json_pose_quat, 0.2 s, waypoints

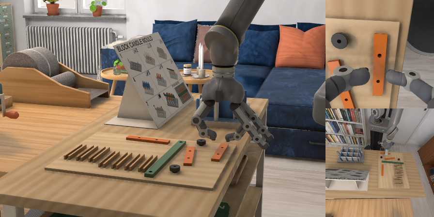R 396 162 825, 0 0 -100, -99 -13 0, 23, tips 0 -27 157, 30 124 158, 0 19 159, -30 119 162. Camera -26 1428 1264, 41 -87 -26, -90 -43 -1
{"arm": {"position": [0.396, 0.162, 0.825], "rotation": [0.000, -0.751, 0.661, 0.000], "gripper": 0.023, "thumb": [0.000, -0.027, 0.157], "index": [0.030, 0.124, 0.158], "middle": [0.000, 0.019, 0.159], "ring": [-0.030, 0.119, 0.162]}}

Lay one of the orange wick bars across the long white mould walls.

{"arm": {"position": [0.396, 0.162, 0.817], "gripper": 0.019, "thumb": [0.000, -0.025, 0.157], "index": [0.030, 0.124, 0.157], "ring": [-0.030, 0.123, 0.159]}}
